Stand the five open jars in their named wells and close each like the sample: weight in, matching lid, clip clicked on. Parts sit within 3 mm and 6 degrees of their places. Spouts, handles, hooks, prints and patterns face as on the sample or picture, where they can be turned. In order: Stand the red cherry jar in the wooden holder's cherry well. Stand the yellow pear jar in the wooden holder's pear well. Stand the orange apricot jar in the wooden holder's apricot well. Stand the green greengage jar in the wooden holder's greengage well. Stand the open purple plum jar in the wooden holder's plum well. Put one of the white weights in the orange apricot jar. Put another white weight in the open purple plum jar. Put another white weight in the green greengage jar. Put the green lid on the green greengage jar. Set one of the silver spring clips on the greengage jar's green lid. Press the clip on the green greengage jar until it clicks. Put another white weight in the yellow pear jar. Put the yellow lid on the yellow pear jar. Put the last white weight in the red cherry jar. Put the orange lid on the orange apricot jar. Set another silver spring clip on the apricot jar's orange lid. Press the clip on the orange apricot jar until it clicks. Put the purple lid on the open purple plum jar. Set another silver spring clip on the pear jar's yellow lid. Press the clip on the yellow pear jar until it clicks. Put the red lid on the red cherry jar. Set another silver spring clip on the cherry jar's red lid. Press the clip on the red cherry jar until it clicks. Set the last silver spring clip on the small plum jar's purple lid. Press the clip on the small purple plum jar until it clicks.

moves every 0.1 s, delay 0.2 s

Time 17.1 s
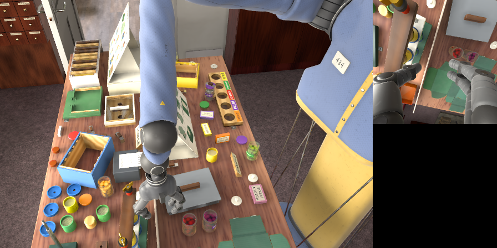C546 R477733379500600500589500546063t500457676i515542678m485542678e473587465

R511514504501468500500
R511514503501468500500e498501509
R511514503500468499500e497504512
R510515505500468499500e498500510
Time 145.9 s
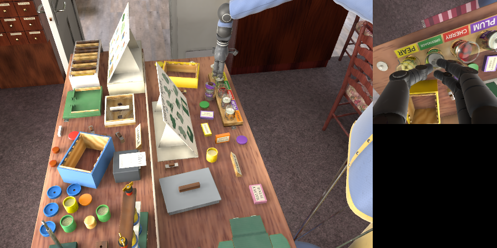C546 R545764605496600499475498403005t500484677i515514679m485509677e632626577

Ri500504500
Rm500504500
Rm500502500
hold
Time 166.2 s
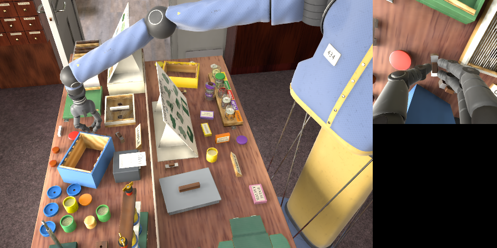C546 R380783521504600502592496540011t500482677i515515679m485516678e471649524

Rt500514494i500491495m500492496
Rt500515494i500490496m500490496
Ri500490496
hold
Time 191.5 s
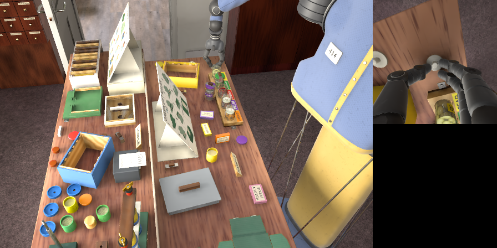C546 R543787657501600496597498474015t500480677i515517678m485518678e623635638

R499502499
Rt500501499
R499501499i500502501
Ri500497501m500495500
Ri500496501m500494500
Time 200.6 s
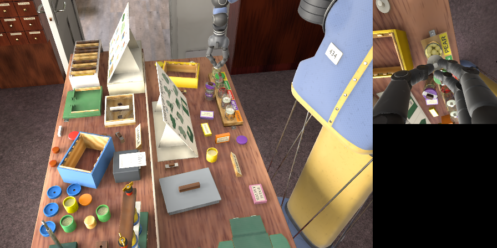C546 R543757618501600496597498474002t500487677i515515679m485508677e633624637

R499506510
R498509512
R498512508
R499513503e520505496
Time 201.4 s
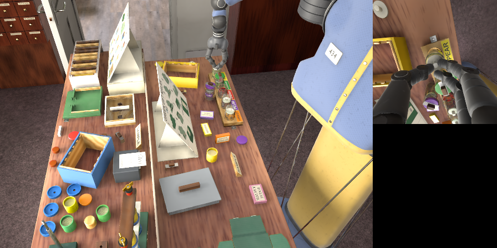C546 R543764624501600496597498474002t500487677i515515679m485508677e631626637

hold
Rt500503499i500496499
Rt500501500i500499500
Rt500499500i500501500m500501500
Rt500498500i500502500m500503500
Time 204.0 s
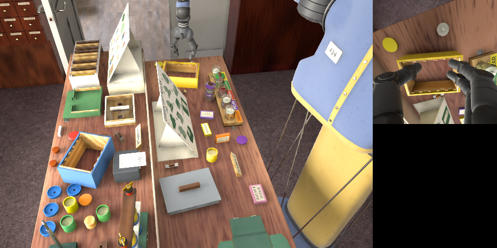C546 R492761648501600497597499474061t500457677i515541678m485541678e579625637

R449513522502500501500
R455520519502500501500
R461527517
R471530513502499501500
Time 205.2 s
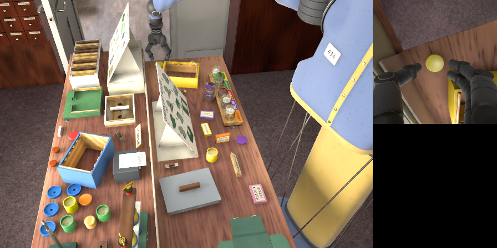C546 R458780665500600500597500475061t500457677i515541678m485541678e532626619

hold
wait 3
R500500500
hold
hold
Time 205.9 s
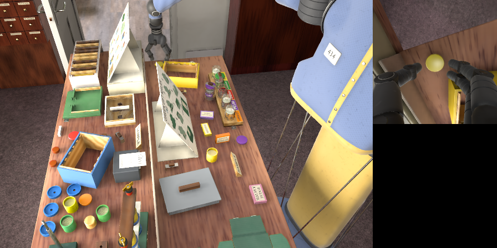C546 R458780664500600500597500475061t500457677i515541678m485541678e532626619

hold
R500506499
R500512499
R499517499
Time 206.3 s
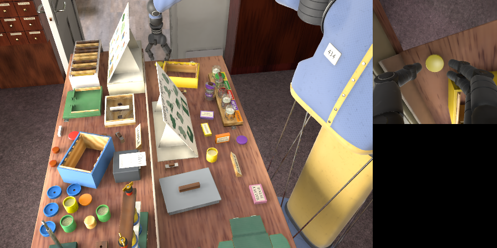C546 R458780665500600500597500475061t500457677i515541678m485541678e532626619

R498518499
R498515499e505509502
R499510499501501500500e509507505
Re511503507
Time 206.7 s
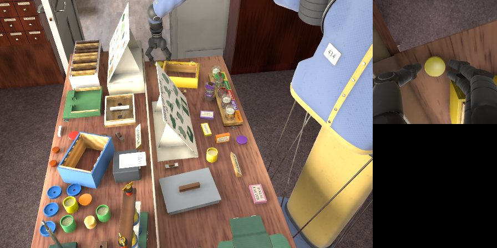C546 R458787664500600500597500475061t500457677i515541678m485541678e528630616

R500502499
R500502499500500500500
hold
hold
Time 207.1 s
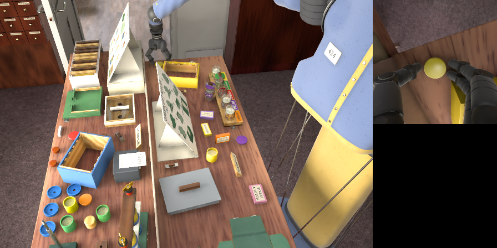C546 R458788665500600500597500475061t500457677i515541678m485541678e528631616

hold
R499501499t500504500i500496500m500496500
Rt500505500i500495500m500495500
Rt500505500i500495500
Rt500506500i500495500m500495500
Rt500506500i500495500m500495500
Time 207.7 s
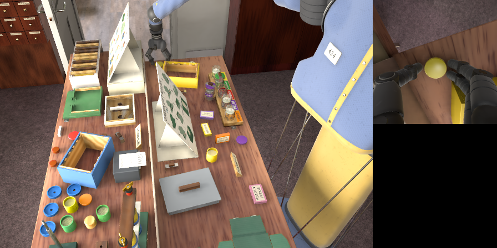C546 R458788665500600500597500475055t500460677i515538678m485539678e528631616

Rt500506500i500495500m500495500
Rt500506500i500495500m500495500
Rt500505498i500497499m500497499
Rt500516495i500489497m500490497
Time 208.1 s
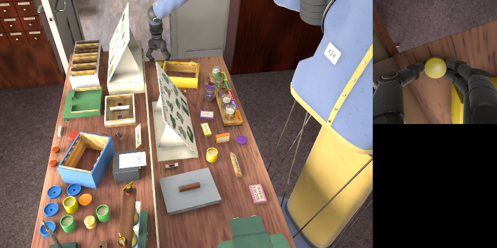C546 R458788665500600500597500475046t500465677i515533679m485534678e528631616

Rt500525491i500481494m500482495
Rt500528490i500479493m500479494
Ri500478493
Rm500479494
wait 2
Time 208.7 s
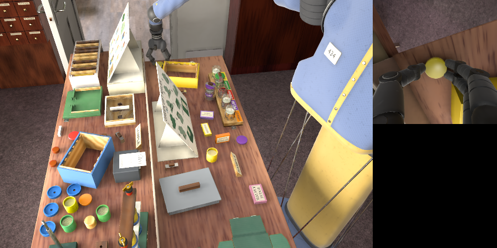C546 R458788665500600500597500475042t500468676i515532678m485533678e528631616

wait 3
R500501498
hold
hold
R499501499
R499500499
R499496499
R500489498
R502478497e528488519
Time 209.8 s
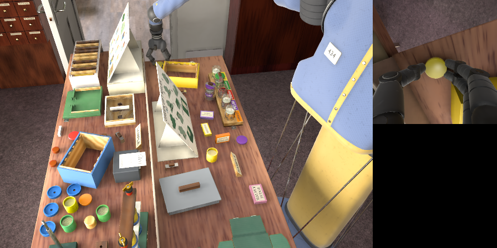C546 R458788665500600500597500475042t500468676i515532678m485533678e528631616

R506467495
R515459492
R524458486
R534464481
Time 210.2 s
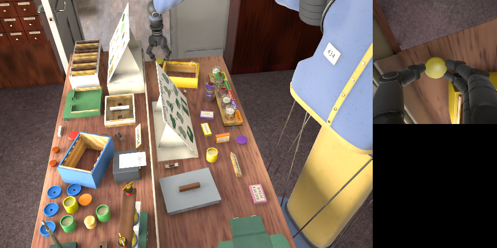C546 R460777664500600501597500475042t500468676i515532678m485533678e540625624

R540473477
R545482474
R547489473
R549493473e565489518
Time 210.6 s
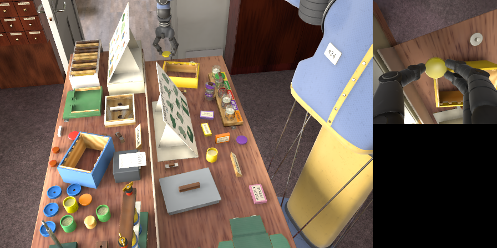C546 R475763656499600501597501475042t500468676i515532678m485533678e564618634

R550495473e565491515
R550495472e564490512
R549494472e563491509
R549494472
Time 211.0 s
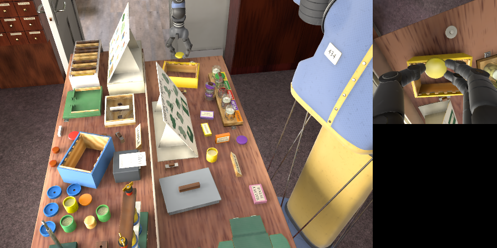C546 R495759645499600501597501475042t500468676i515532678m485533678e585614639

R549495473
R550495473e561488502
R549494473e563490500
R548495474e562489498
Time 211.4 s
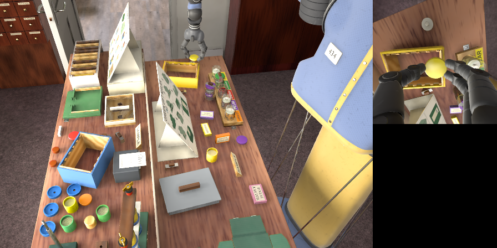C546 R516757634499600501597501474042t500468676i515532678m485533678e604611640

R545498475e556488496
R537504479e547491496
R527509485e537496496
R514510491
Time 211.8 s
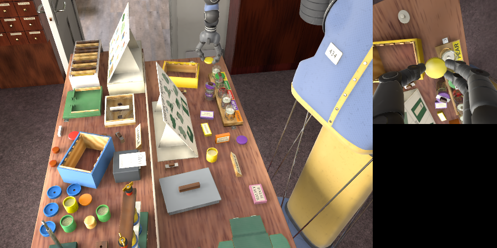C546 R536755623499600501597501474042t500468676i515532678m485533678e620608639

R507510495
hold
hold
hold
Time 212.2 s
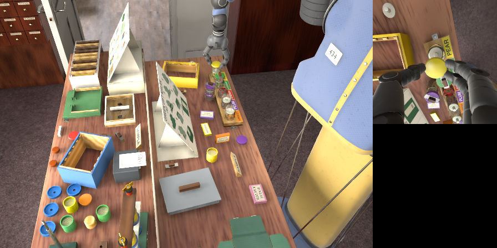C546 R542759620500600500597500474042t500468676i515532678m485533678e621608639

hold
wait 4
R498501498
hold
hold
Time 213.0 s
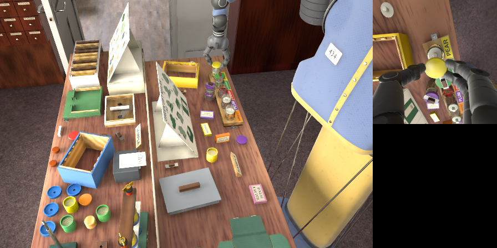C546 R542759620500600500597500474042t500468676i515532678m485533678e621608639

hold
R500501503
R501503507
R502508511
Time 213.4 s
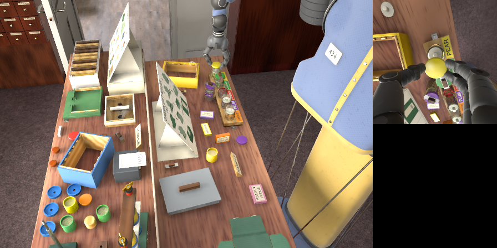C546 R542759621500600500597500474042t500468676i515532678m485533678e621608639

R502512512
R501514508e520504498
R500514503
R499511499
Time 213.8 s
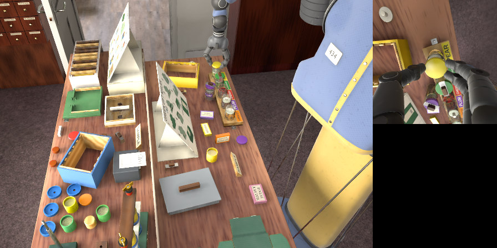C546 R543763625500600500597500474042t500468676i515532678m485533678e621609639

R499507498
R499504498
hold
hold
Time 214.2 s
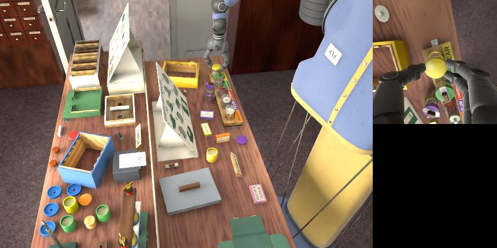C546 R543767625500600500597500474042t500468676i515532678m485533677e619610639

Rt500520494i500483496m500484496
Rt500507498i500494499m500494499
Rt500499500i500501500m500501500
Rt500498500i500502500m500502500
Rt500497500i500503500m500503500
Rt500497500i500503500m500503500
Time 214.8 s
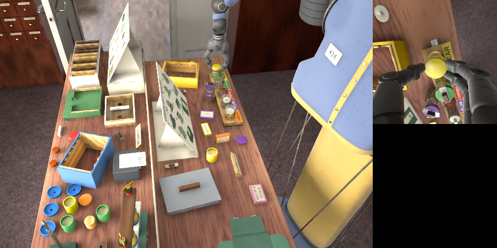C546 R543767626500600500597500474046t500466676i515534678m485534678e619610639

hold
Rt500498500m500501500
Ri500501500
hold
Rt500499500
Rm500501500
hold
R499500499
R499496499
R499491499
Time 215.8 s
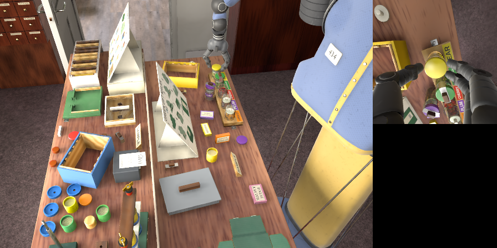C546 R543767625500600500597500474054t500461676i515537678m485538678e619610639

R498483500
R495479504e527490497
R488481513e522493497
R479487522t500504500i500496500m500496500e511496499
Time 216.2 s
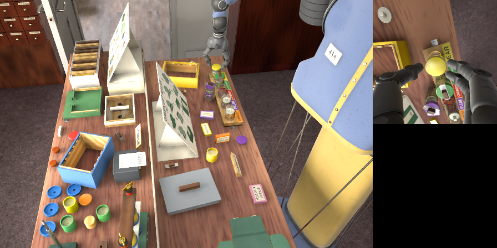C546 R543761626500600500597500474054t500461676i515537678m485538678e622608639

R472498531499500499500t500511500i500488500m500489500e499501500
R467505536t500511500i500488500m500489500e490502501
R467516538499500500500t500511500i500488500m500489500e486509501
R468517537499500500500t500511500i500489500m500489500e484509501
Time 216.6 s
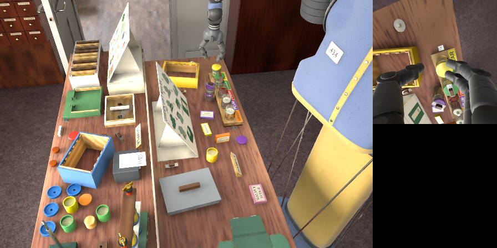C546 R534757637500600499597499474040t500468676i515530678m485531678e615609640

R470520535499500500500t500503499i500497499m500498499e477510500
R470522534t500511496i500491497m500491497e476510500
R471523533500500500500t500501500i500499500m500499500e473511499
R474524530t500508498i500493498m500493499e473512498
